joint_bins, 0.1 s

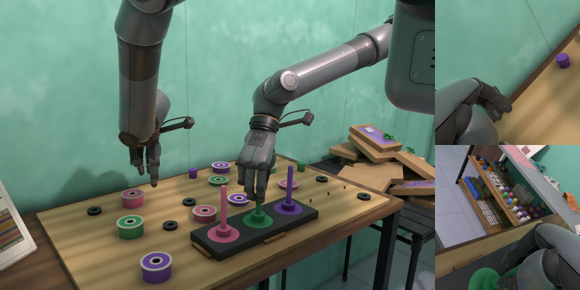R joints 59 46 -83 106 96 -47 -55, 424 2 96, 2 -1 -100, -41 91 -1, 0, tips 17 39 122, 24 56 124, 6 55 124, -13 40 61. L joints 87 28 -142 62 17 -4 129, 704 105 83, 1 0 -100, -96 29 -1, 67, tips 17 -5 124, 27 -88 125, 6 -88 125, -13 -40 66. Torso joints 756. Camera -79 561 447, 72 -63 -31, -66 -75 0

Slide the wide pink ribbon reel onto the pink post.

122 134 124 139 88 141 182 0 128 128 128 128 128 128 128 128 128 128 128 128 128 128 128 129 128 128 128 178 128 128 128 128 128 128 128 128 128 128 128 128 128
